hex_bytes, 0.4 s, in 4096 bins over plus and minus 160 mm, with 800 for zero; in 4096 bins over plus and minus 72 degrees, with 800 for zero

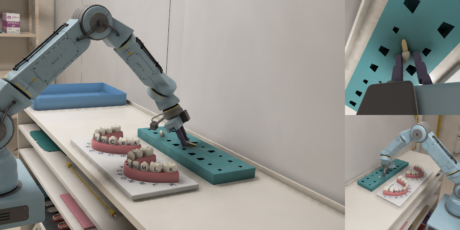R 68 423 1411, 47 88 -12, -26 0 -97, 22. Base. Camera 471, 1 23 97, 100 -6 0

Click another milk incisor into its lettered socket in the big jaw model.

8008008008038007FAFFF800800800
